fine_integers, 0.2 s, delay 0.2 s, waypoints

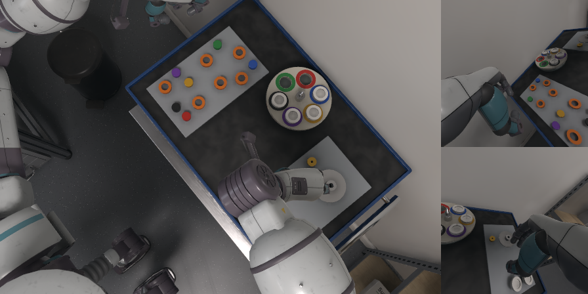R 655 -83 146, 2 0 -100, 77 -64 1, 46, tips 21 25 153, 34 91 155, 9 91 155. L 697 391 194, 1 0 -100, -94 35 -1, 24, tips 24 -27 133, 25 -89 135, 8 -54 93. Base. Camera 486 -25 1042, 10 13 -99, 77 -63 0
65547,-8289,14551,28363,13299,239,4620,2082,2480,15311,3390,9137,15479,934,9142,15458,69727,39089,19365,-17893,25732,-169,2366,2378,-2743,13298,2502,-8884,13521,814,-5414,9290,0,0,0

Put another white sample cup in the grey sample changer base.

58367,-12305,9807,27679,14914,13,4637,2096,2434,15310,3387,9143,15476,930,9148,15454,69796,39127,19409,-17896,25724,-144,2337,2367,-2738,13289,2472,-8861,13553,861,-5415,9301,6,18,-1
